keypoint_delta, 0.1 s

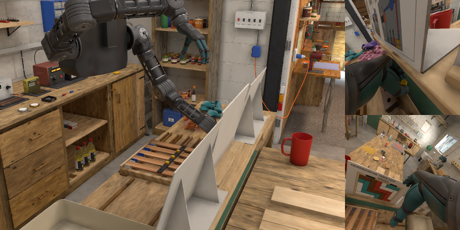R 91 276 1364, 0 100 0, 77 0 -63, 96, tips 15 -12 123, 21 106 124, 4 106 125, -13 107 122. L 317 828 1644, 28 95 -12, -63 9 -77, 25, tips 15 -27 124, 24 -66 126, 6 -67 126, -10 -40 66. Base. Camera 866, 1 35 93, 100 -2 0

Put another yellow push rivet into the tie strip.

R500500500 L500500500502499503496500496t500498500i500504500m500503500r500500500 B500500500
